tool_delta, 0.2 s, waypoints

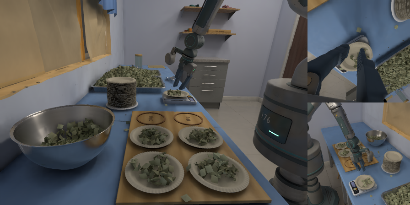R 135 225 943, -25 94 23, -70 -34 63, 26. Base. Camera 342, 1 33 94, 100 -3 0

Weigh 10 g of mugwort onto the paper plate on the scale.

R537458487500503492500 B500500500
